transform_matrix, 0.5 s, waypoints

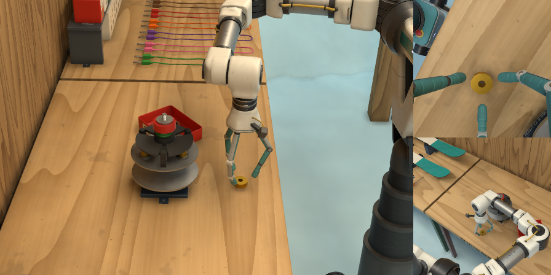R 452 2 37, 0 0 -100, 100 -7 0, 56, tips 0 -34 200, 30 17 200, -29 17 199. Camera 689 1416 1082, -9 -83 -55, -100 9 2
matrix: 0.068 0.998 -0.001 0.452 0.998 -0.068 0.004 0.002 0.004 -0.001 -1.000 0.037; gripper: 0.056; thumb: 0.000 -0.034 0.200; index: 0.030 0.017 0.200; middle: -0.029 0.017 0.199

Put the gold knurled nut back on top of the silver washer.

matrix: 0.069 0.998 -0.003 0.451 0.998 -0.069 -0.004 0.002 -0.004 -0.003 -1.000 0.019; thumb: 0.000 -0.035 0.200; index: 0.029 0.017 0.199; middle: -0.030 0.017 0.200
